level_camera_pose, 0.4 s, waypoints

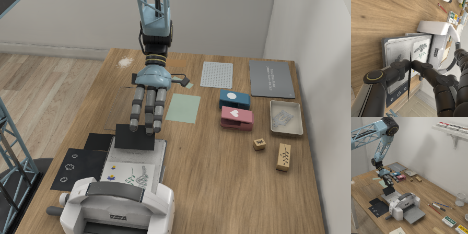R -81 683 654, -8 64 -76, -5 -77 -64, 0, tips 0 -9 177, 30 95 176, 0 12 179, -30 95 176. Camera 1557, -1 70 71, 100 1 0
R480671413492564424495423436000t500500500i500500500m500500500r500500500

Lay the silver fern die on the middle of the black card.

R488671408492563423495422437000t500513494m500481492
